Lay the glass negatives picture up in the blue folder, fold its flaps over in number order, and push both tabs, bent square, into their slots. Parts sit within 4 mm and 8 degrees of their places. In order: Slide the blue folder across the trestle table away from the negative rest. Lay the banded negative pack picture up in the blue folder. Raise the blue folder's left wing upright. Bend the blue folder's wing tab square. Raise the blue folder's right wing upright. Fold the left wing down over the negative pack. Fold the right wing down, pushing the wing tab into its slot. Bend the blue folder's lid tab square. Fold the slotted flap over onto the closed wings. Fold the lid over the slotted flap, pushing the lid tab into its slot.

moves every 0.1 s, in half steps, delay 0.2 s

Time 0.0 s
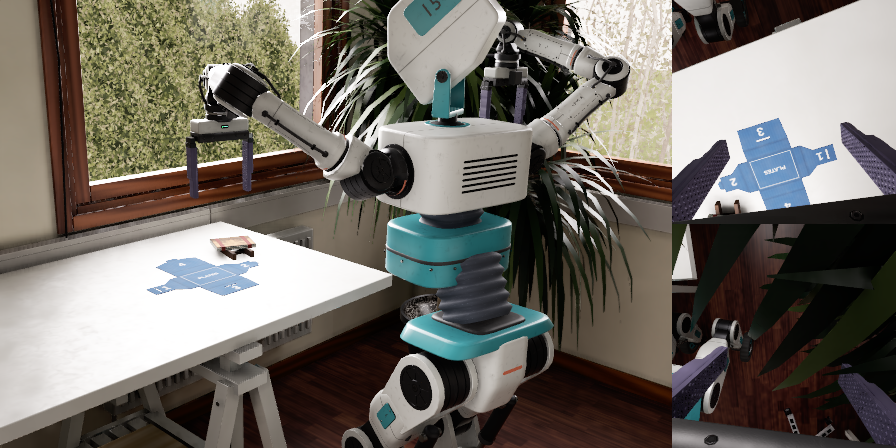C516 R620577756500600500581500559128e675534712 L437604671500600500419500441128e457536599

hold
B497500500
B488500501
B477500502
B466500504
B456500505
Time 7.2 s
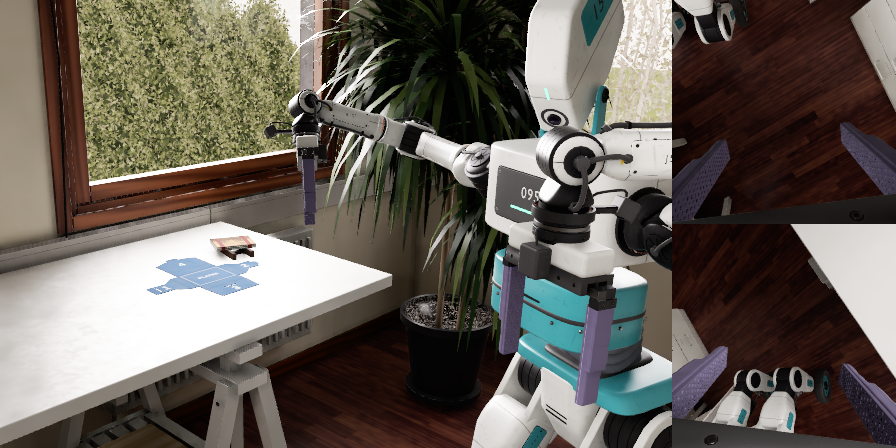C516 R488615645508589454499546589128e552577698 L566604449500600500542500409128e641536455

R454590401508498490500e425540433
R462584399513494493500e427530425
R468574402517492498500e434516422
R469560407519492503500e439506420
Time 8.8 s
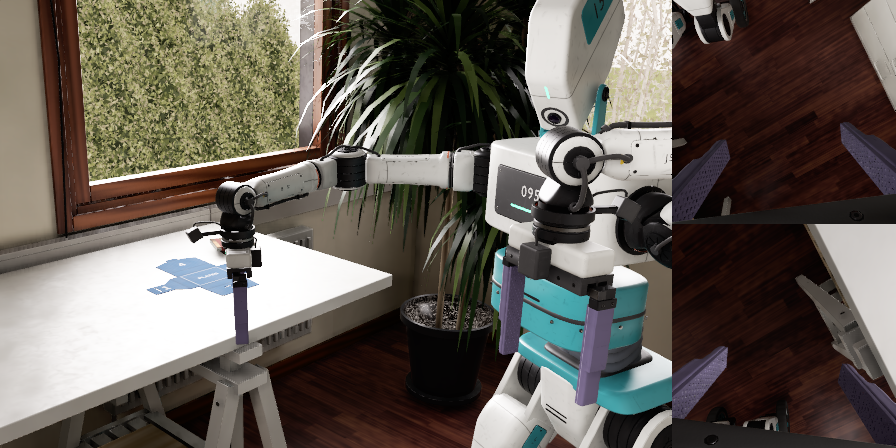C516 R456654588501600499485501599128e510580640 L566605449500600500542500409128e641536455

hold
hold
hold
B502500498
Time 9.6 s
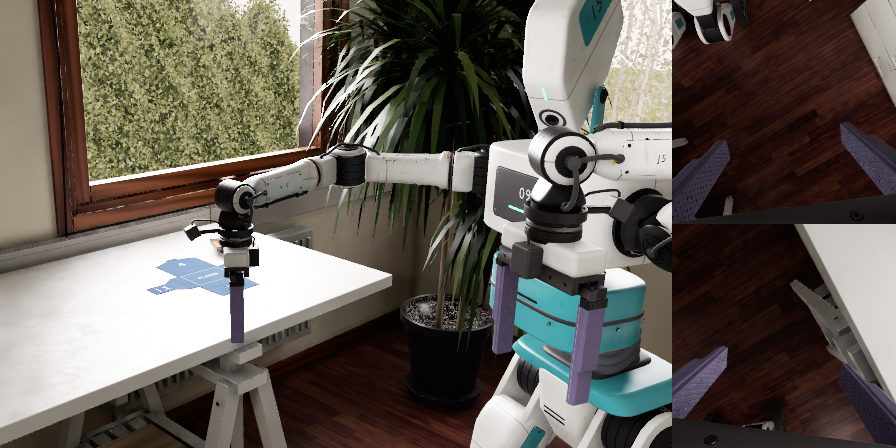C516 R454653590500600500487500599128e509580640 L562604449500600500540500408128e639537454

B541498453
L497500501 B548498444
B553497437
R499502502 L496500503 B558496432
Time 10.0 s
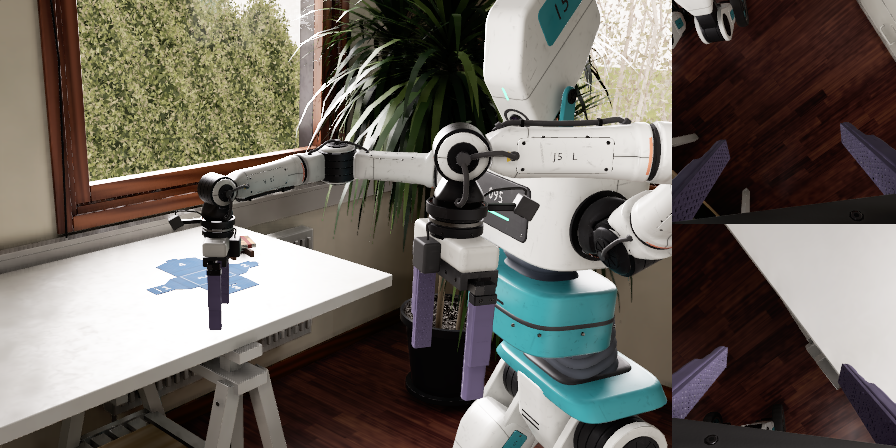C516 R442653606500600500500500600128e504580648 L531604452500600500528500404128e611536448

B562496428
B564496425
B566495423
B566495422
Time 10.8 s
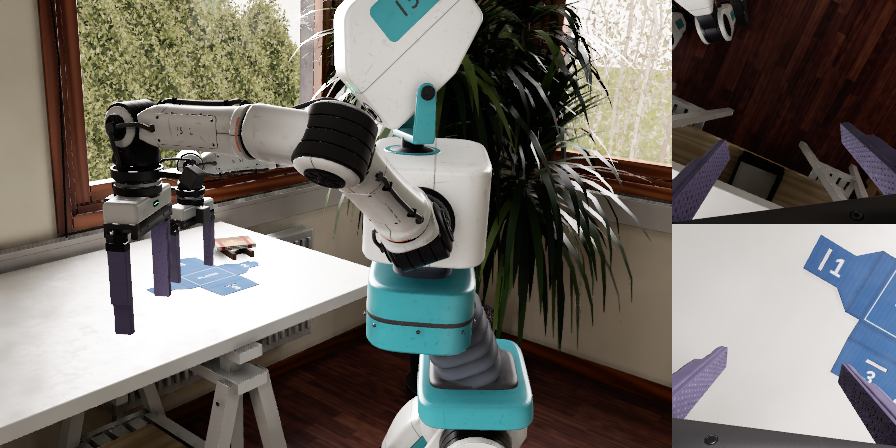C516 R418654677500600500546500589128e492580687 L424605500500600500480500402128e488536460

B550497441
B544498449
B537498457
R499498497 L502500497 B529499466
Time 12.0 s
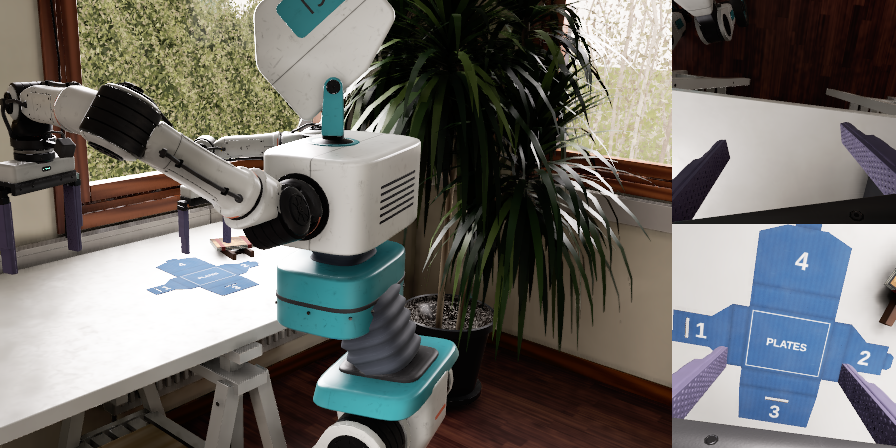C516 R419653718500600500568500573128e494580708 L379604545500600500455500411128e430536490

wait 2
L503502499
L511502497501498498500
L516502495503496495500e508498493
L521504496504496493500e511496492
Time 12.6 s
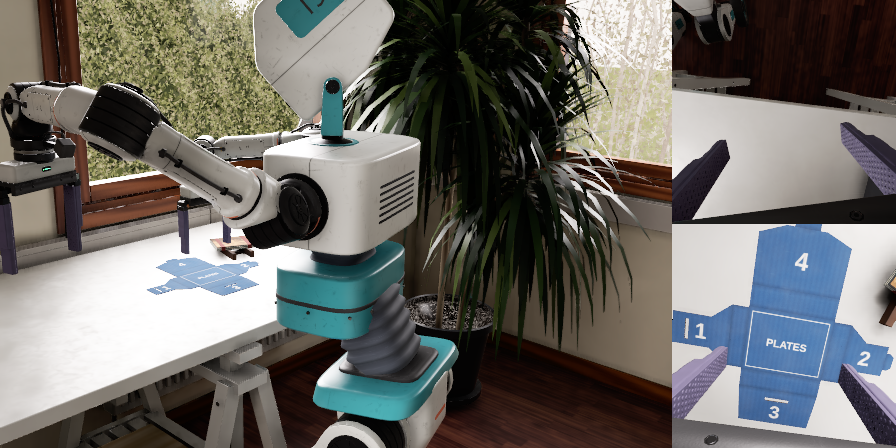C516 R419653718500600500568500573128e494580708 L379605545500600500455500411128e430537490

L525506496504496493500e512500486
L533506493505496491500e514502483
L540506495509494489500e520502481
L544508495510492487500e521504479
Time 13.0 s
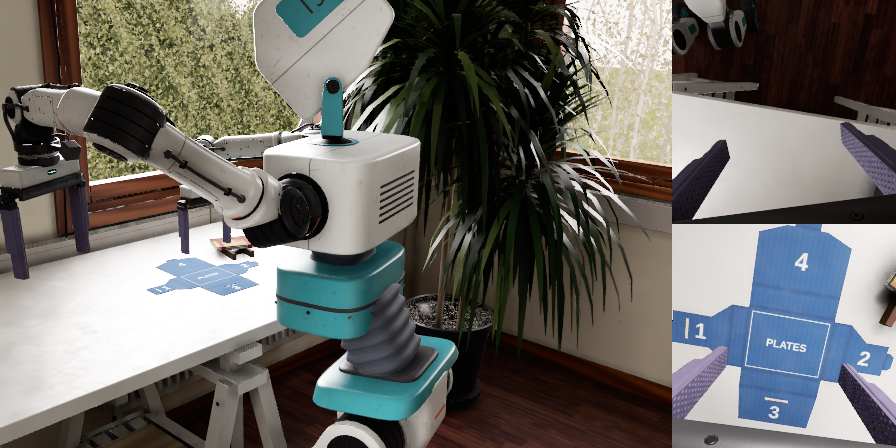C516 R419653718500600500568500573128e494580708 L385606544505600503458505409128e433536488

L550510496508492486500e522504478
L556510499510492483500e523506476
L561510502512492482500e523510474
L558514502514492483500e525516471
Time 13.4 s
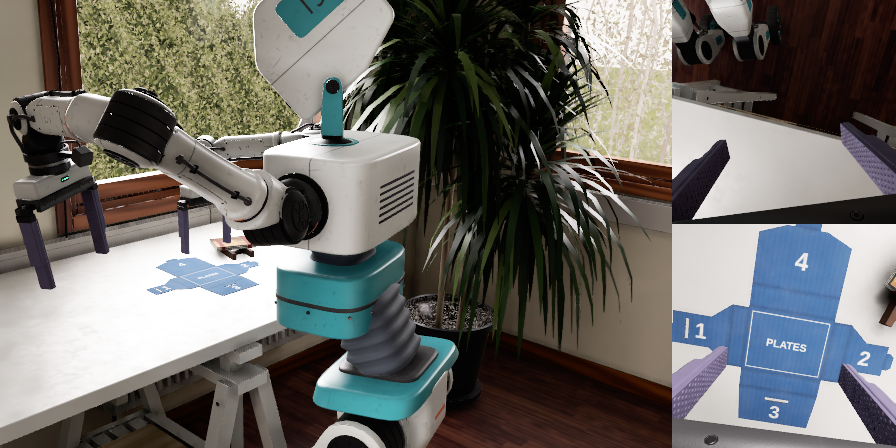C516 R419653718500600500568500573128e494580708 L397608543516598512465517408128e439538482

L542522503516490488500e526524466
L511534501518488496500e519540462
L468552496519486511500e512558458
L428570494518488526500e503574461
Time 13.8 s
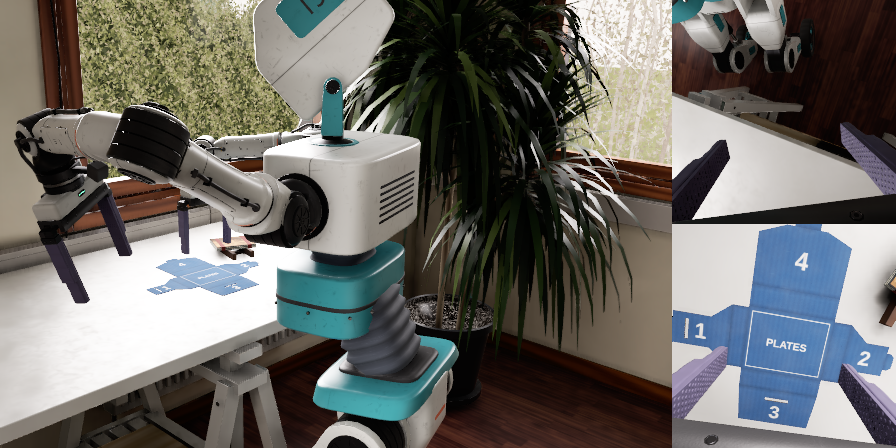C516 R419653718500600500568500573128e494580708 L405613544522594526474531409128e444544474

L404578499517490535500e495586468
L396578506514492540500e490588476
L395574517513496542500e485588485
L400568536514502544500e480590496
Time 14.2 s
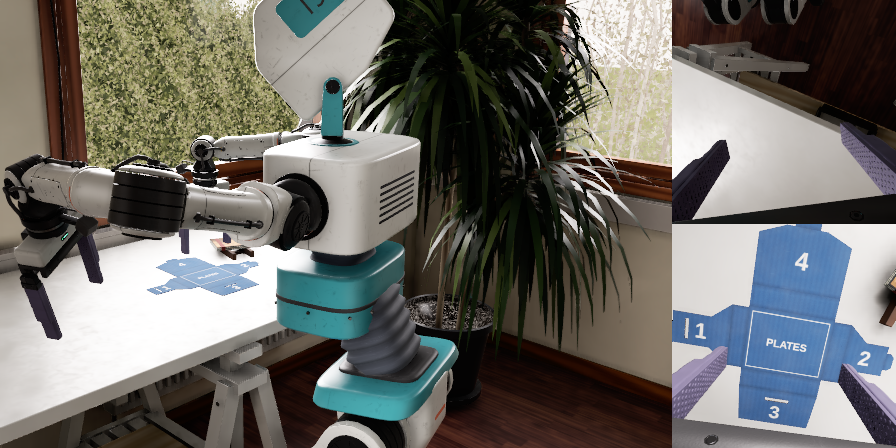C516 R419653718500600500568500573128e494580708 L386629544498592540473538411128e443562466

L405560555515506547500e476588503
L415550579516512550500e473588512
L428538602516516550500e469588524
L443518628518522554500e460584539
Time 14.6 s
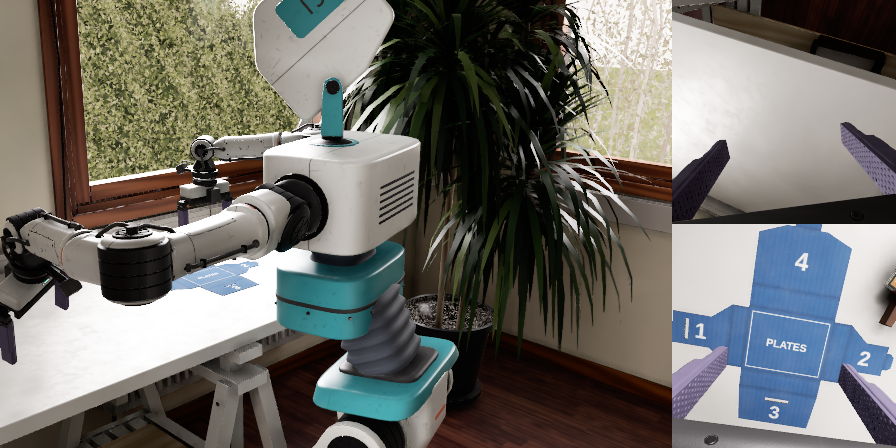C516 R419654718500600500568500573128e494580708 L368642553474583550459537417128e439578466

L464500652519528556500e458576547
L491480673521536557500e456574558
L519456689523542561500e452564570
L542436688523544565500e455552573
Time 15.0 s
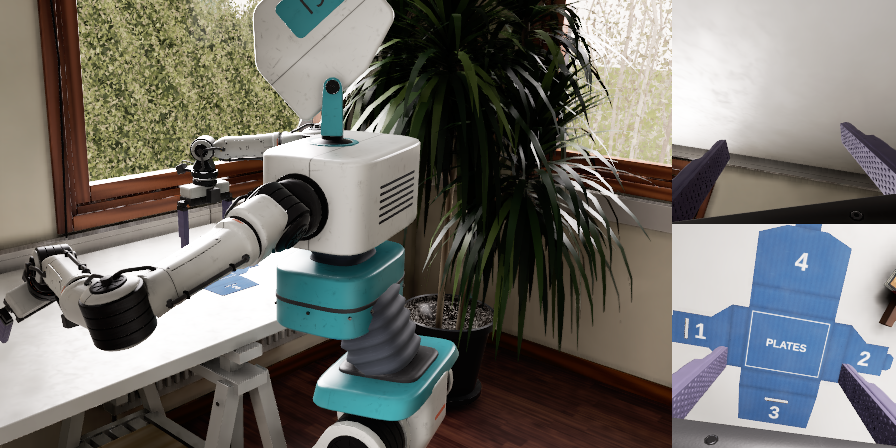C516 R419653718500600500568500573128e494580708 L359644589457557570427524436128e428601478

L558416667522546572500e459534569
L561404632519546581500e465514554
L558402594514542590500e472500537
L557406562509538594500
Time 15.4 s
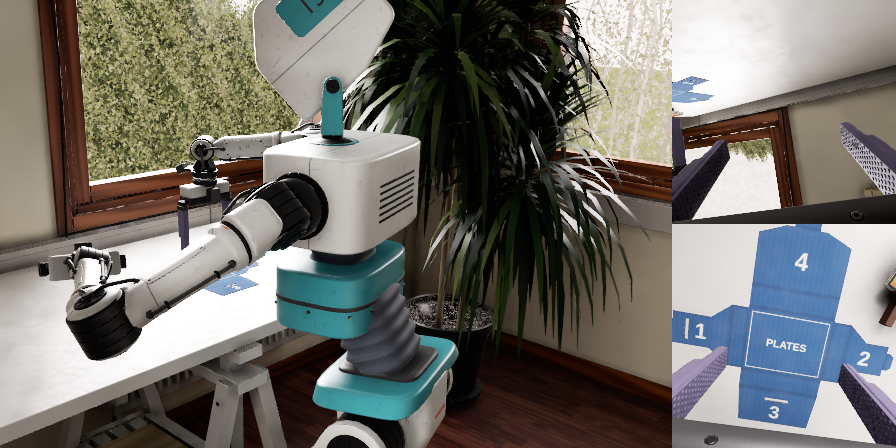C516 R419654718500600500568500573128e494580708 L370627626464521591407484467128e419609493

L562420541505538594500
L573438529502538595500
L582462521500540594500
L589484513498542590500e487480511
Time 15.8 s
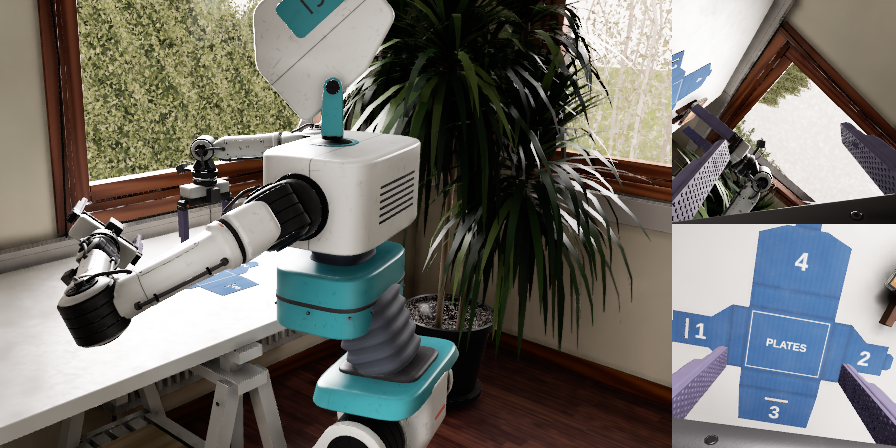C516 R419653718500600500568500573128e494580708 L383611636483500599429430488128e415607497

L591506505495542587500
L589528497494544586500
L584544489492546585500
L573554483492548585500
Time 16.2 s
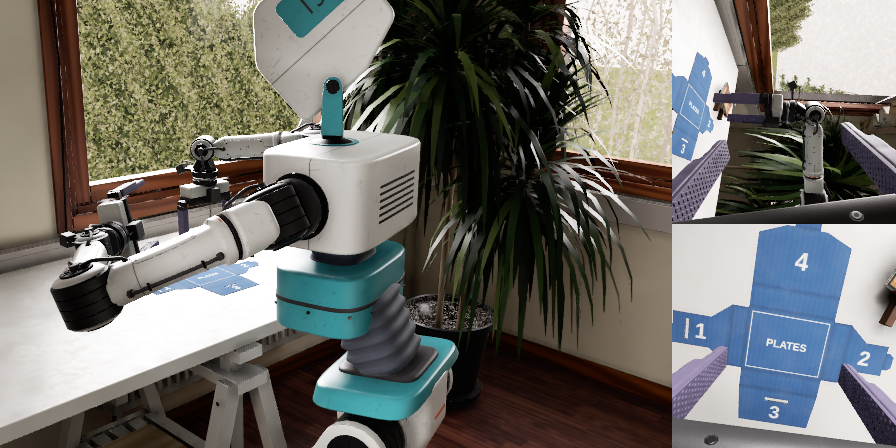C516 R419653718500600500568500573128e494580708 L405610638520504598498400504128e412601500

L561562477491548582500
L547570469491548578500
L532574463491548575500
L516574459488546571500
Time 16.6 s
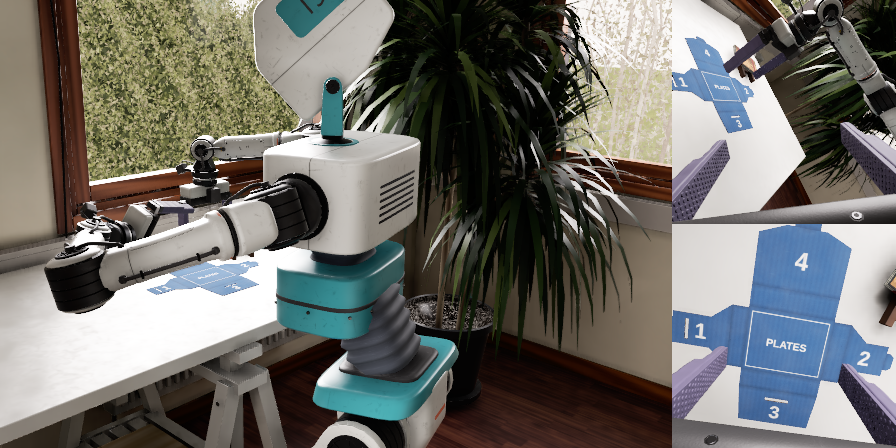C516 R419653718500600500568500573128e494580708 L418622634542527587553415501128e409597502

L500570454488544567500
L488566452488542559500
L478560453484540553500
L470552456484536549500
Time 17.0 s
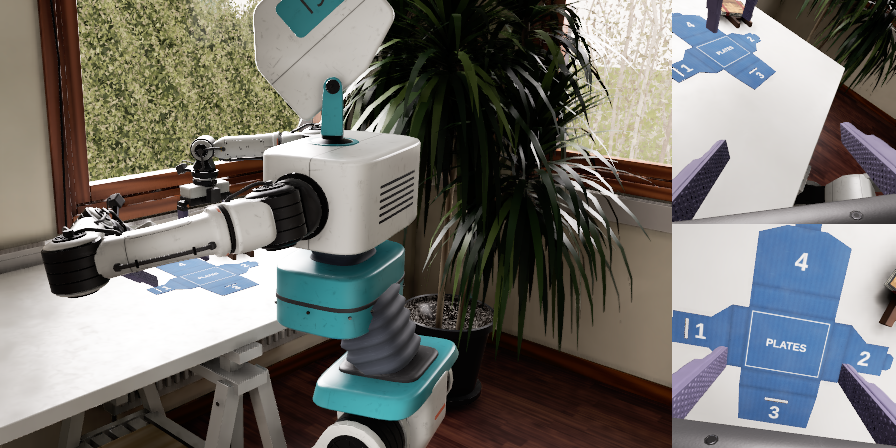C516 R419653718500600500568500573128e494580708 L420640623546561565588458478128e406591506

L465544456485532544500
L462536456486528538500
L462528461486526533500
L464522466486522529500
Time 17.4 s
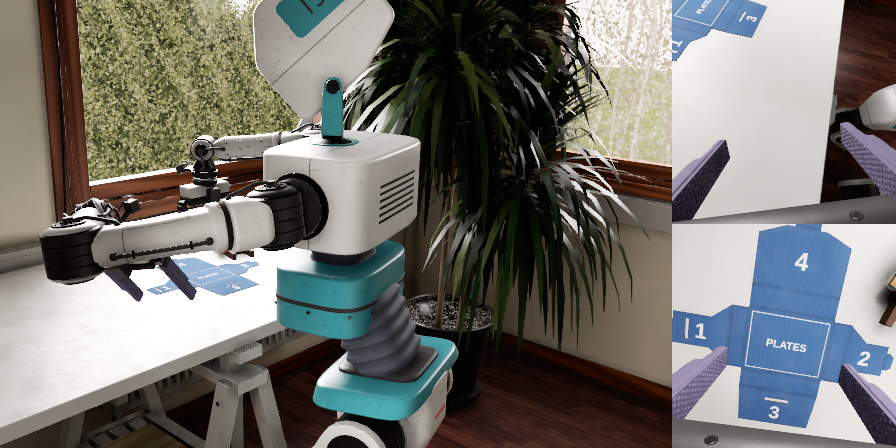C516 R419653718500600500568500573128e494580708 L413649614537580548590483460128e405588508

L468516471487518523500
L474512477489514519500
L478508481492510514500e499498502
L484506487495508509500e499500502
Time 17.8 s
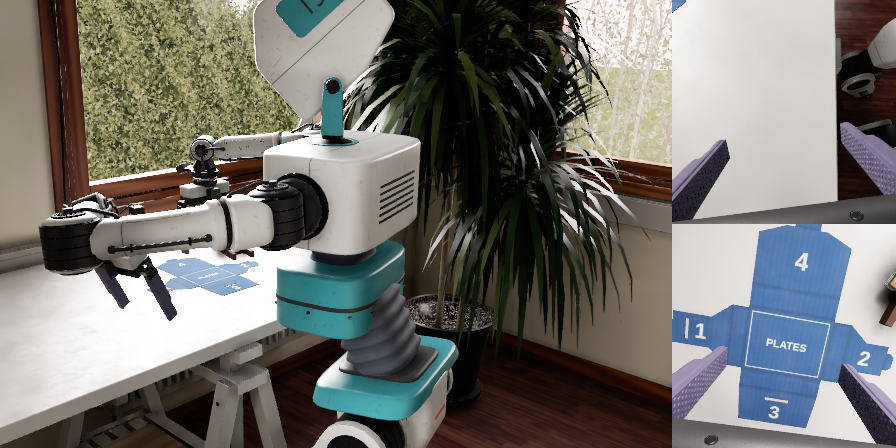C516 R419653718500600500568500573128e494580708 L405654606525591534584498446128e404584510

L490502494497504505500e499502506
hold
hold
hold
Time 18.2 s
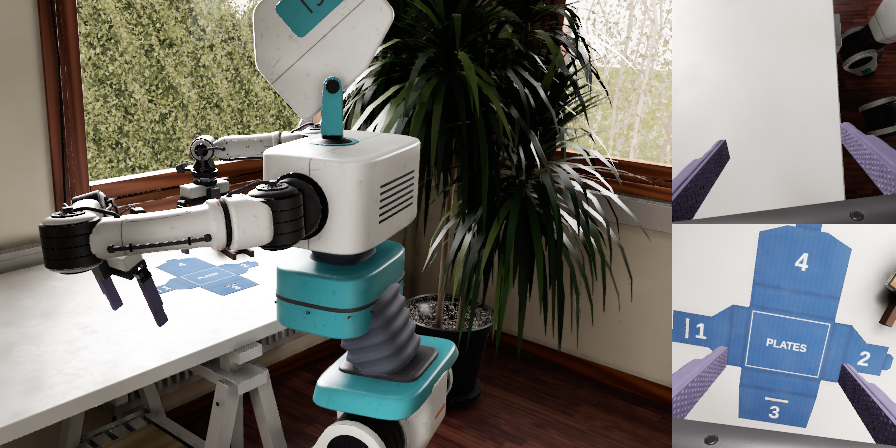C516 R419653718500600500568500573128e494579708 L403654604522593531582500442128e404584511

hold
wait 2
R499522502500500500462
R501546503
R502572505
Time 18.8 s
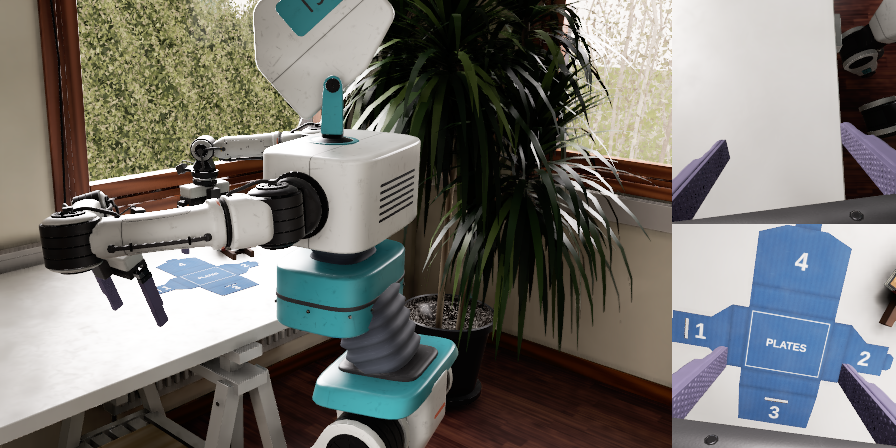C516 R419653718500600500568500573128e494580708 L403654605522593531582500442128e404585511

R499584506
R498570503
R499546502
R500526500 L501500498
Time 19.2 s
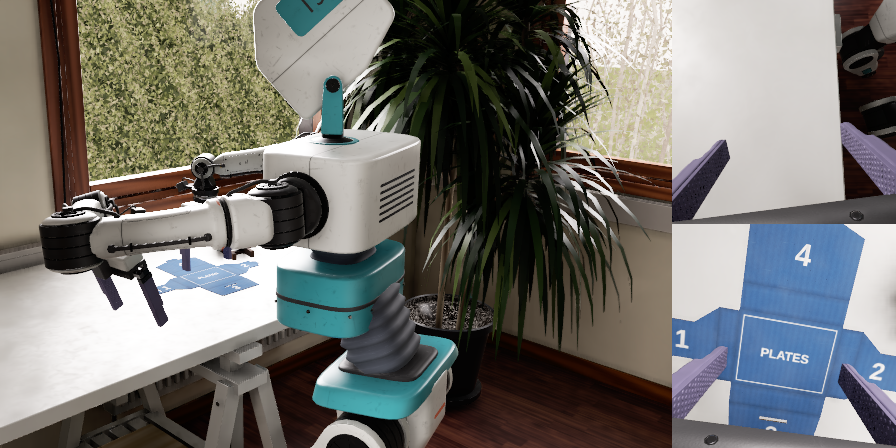C516 R419670719501600500568500573128e491588706 L403654605522593531582500442128e404585511

R501514498
R502512492
R503512483
R505512466498498499500
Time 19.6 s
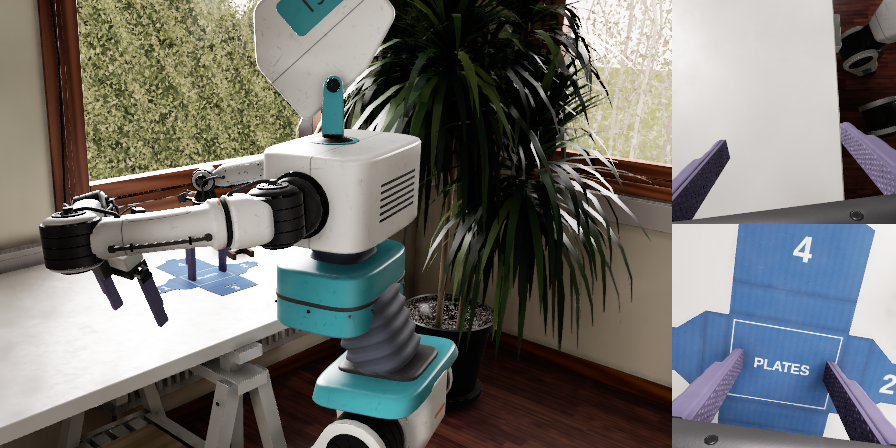C516 R419674719500600501568500573091e491589706 L403654604522593531582500442128e404585510

R507512454
R509512439498496499500
R510512428498496499500
R512512424498496499500
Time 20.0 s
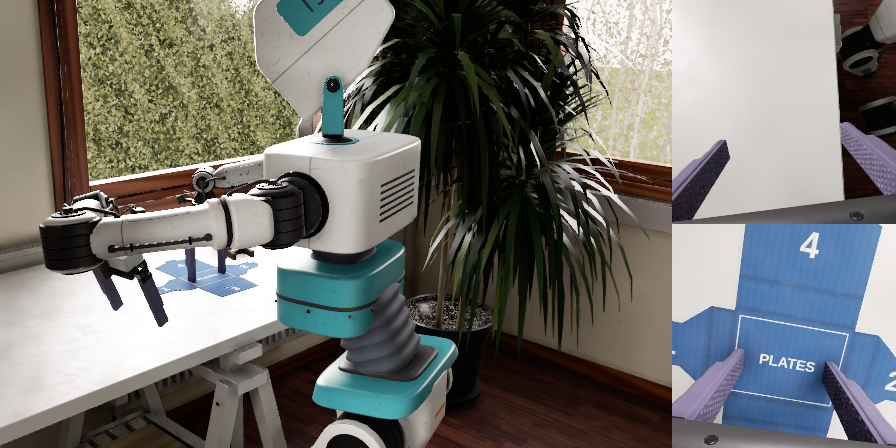C516 R420674712499600501568500574090e493589707 L403654604522593531582500443128e404585510

R513512418497494498500
R513512418497494498500
R513512418497494498500
R513512415497494496500
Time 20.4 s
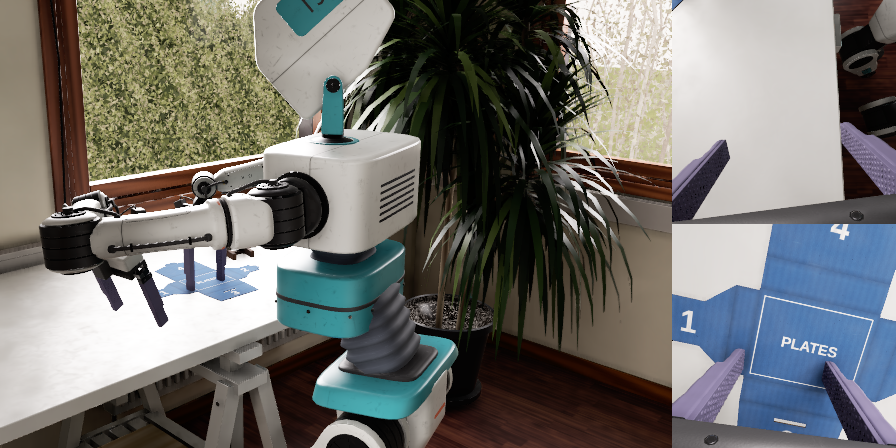C516 R421674697499600501565500576089e494588708 L403654604522593531582500443128e404585510

R512512417497494498500
R513512418497494498500
R515512415497494498500
R514512414
